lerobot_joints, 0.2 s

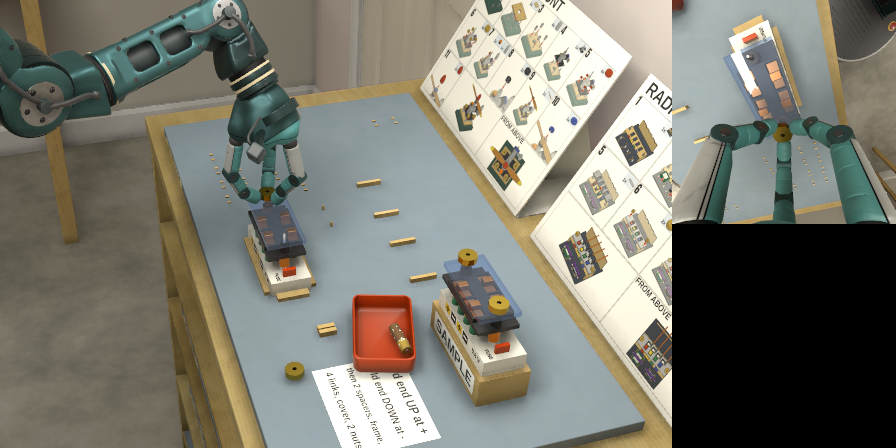R joints 3 27 71 -38 -86 -107, 544 -90 940, 0 0 -100, -23 97 0, 18, tips 0 -18 151, 14 8 151, -15 9 151. Torso joints 824. Base. Camera -174 -954 1737, 56 57 -61, 72 -69 2
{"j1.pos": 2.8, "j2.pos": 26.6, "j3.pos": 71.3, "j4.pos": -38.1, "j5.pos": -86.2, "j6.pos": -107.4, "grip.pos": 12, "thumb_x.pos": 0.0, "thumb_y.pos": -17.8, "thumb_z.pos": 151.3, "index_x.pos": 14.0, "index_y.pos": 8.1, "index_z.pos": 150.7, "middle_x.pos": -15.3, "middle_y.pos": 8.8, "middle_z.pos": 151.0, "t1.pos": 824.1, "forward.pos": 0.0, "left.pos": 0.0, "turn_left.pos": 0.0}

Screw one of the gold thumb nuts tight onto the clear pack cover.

{"j1.pos": 2.7, "j2.pos": 34.2, "j3.pos": 58.2, "j4.pos": -39.4, "j5.pos": -99.7, "j6.pos": -82.2, "grip.pos": 2, "thumb_x.pos": 0.0, "thumb_y.pos": -9.1, "thumb_z.pos": 147.2, "index_x.pos": 5.2, "index_y.pos": 2.8, "index_z.pos": 145.6, "middle_x.pos": -5.1, "middle_y.pos": 3.3, "middle_z.pos": 145.6, "t1.pos": 824.2, "forward.pos": 0.0, "left.pos": 0.0, "turn_left.pos": 0.0}
